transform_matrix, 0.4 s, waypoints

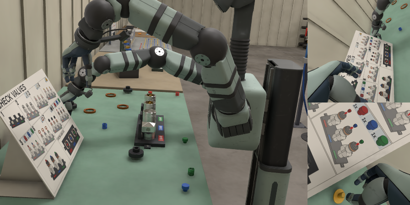R 686 -10 60, 0 -1 -100, 92 39 0, 12, tips 13 22 105, 13 57 106, 5 36 62, -8 34 55. L 504 349 315, -1 0 -100, -82 57 1, 66, tips 13 0 105, 20 -79 106, 5 -78 106, -8 -34 55. Base. Camera 216 1253 547, 9 -95 -29, -99 -11 5
right matrix: -0.387 0.922 0.002 0.686 0.922 0.387 -0.009 -0.010 -0.009 -0.002 -1.000 0.060; gripper: 0.012; thumb: 0.013 0.022 0.105; index: 0.013 0.057 0.106; middle: 0.005 0.036 0.062; ring: -0.008 0.034 0.055
left matrix: -0.566 -0.824 -0.010 0.504 -0.824 0.566 0.003 0.349 0.003 0.010 -1.000 0.315; gripper: 0.066; thumb: 0.013 0.000 0.105; index: 0.020 -0.079 0.106; middle: 0.005 -0.078 0.106; ring: -0.008 -0.034 0.055
base: 0.000 0.000 0.000

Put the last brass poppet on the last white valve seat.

right matrix: -0.388 0.922 0.002 0.679 0.922 0.388 -0.009 -0.013 -0.009 -0.002 -1.000 0.024; thumb: 0.013 0.021 0.105
left matrix: -0.566 -0.824 -0.010 0.504 -0.824 0.566 0.003 0.348 0.003 0.010 -1.000 0.315
